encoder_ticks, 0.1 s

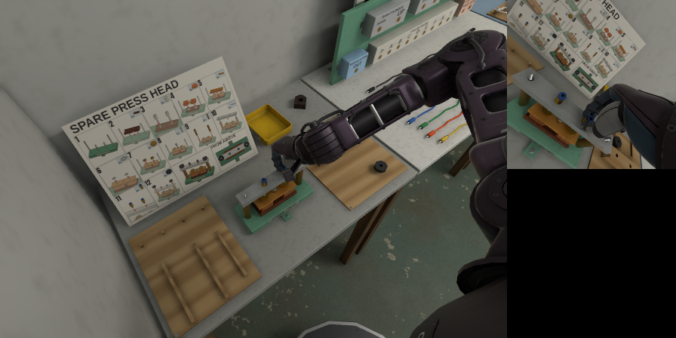R joints 46 81 -78 124 25 -65 93, 401 -342 131, 0 0 -100, 88 -48 0, 7, tips 13 29 105, 20 47 106, 6 49 106, -9 35 50, -18 34 45. Torso joints 760. Base. Camera 245 63 741, 30 -50 -81, -90 -44 -6
2576,2968,1158,3463,2338,1312,3101,7,13,29,105,20,47,106,6,49,106,-9,35,50,-18,34,45,760,0,0,2048

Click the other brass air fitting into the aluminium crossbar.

2573,2967,1157,3461,2335,1314,3103,0,13,31,105,20,46,106,6,48,106,-9,35,49,-18,34,46,760,0,0,2048
